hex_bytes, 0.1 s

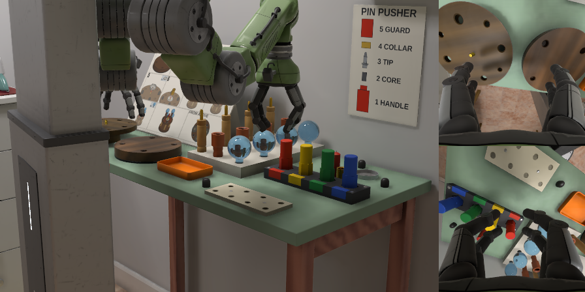R 128 303 1352, 0 100 0, -94 0 34, 38, tips 19 -27 147, 18 27 147, -18 27 147, -18 -26 147. L -283 340 1710, 0 100 0, 77 0 -64, 126, tips 18 74 147, 18 -74 147, -18 -74 147, -18 74 147. Base. Camera 448, 0 25 97, 100 0 0

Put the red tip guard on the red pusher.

done
